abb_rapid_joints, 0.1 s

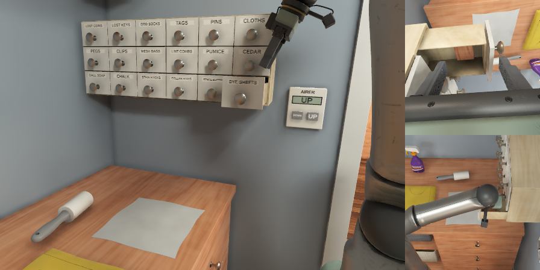R joints -61 21 -137 95 37 93 -73, 300 -253 459, 40 -1 -92, 1 100 0, 77. Torso joints 530. Camera 233 473 433, 30 -92 -23, -95 -32 3
MoveAbsJ [-60.6,21.1,-136.9,95.3,37.0,93.3,-72.5], vmax, fine, tool0;
g_MoveTo 77.5;
Set_torso [530.1];

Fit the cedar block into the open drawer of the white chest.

MoveAbsJ [-61.9,24.6,-141.9,93.5,38.5,99.7,-72.7], vmax, fine, tool0;
g_MoveTo 85.8;
